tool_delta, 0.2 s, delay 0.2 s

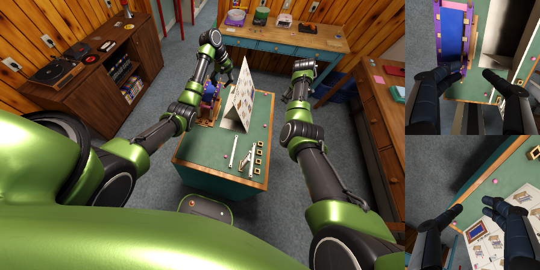R 502 621 590, 1 100 -2, -84 0 -54, 34, tips 0 -26 146, 12 25 147, -12 25 147. L 101 547 629, 0 100 6, 97 2 -25, 37, tips 0 27 145, 12 -27 146, -12 -27 146. Base. Camera 835, 0 87 49, 100 0 0

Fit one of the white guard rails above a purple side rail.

R500500500t500500500i500500500m500500500 L443590462499504497491t500493498i500505499m500506499 B500500500
